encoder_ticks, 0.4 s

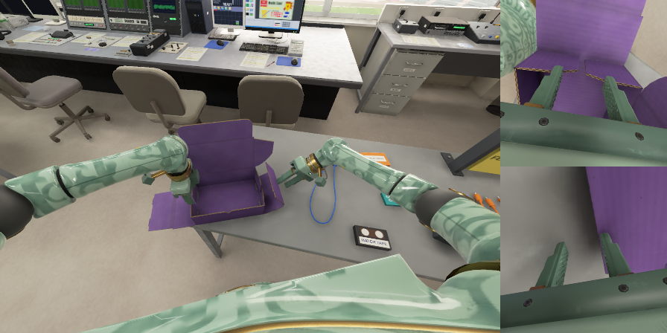R joints 35 43 -47 75 120 -76 27, 458 -217 43, 1 71 -71, 2 71 71, 44. L joints 71 29 -90 92 96 -96 0, 455 124 87, 0 2 -100, 100 -8 0, 54. Torso joints 378. Base. Head -11 53. Camera 123 -16 627, 59 -12 -80, -20 -98 0
2450,2537,1512,2904,3419,1182,2358,44,2854,2376,1021,3096,3145,961,2048,54,378,0,0,2048,1918,2648

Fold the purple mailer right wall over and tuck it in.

2437,2509,1534,2901,3475,1188,2328,49,2844,2372,1020,3080,3134,973,2033,55,378,0,0,2048,1918,2648
